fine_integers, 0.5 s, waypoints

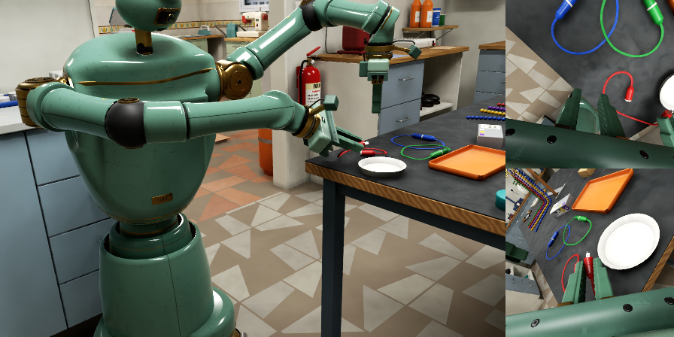R 549 335 902, 23 87 -45, 76 -44 -48, 13. L 460 486 950, 0 0 -100, 68 -73 0, 26. Camera 1246 -338 1187, -82 47 -33, 51 86 -4
54894,33491,90218,-19774,-7850,-7789,1256,45974,48559,95031,29202,11528,63,2574

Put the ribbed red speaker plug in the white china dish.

60029,34208,90296,-19666,-10723,-10977,0,45959,48616,95027,29256,11557,-1,2574
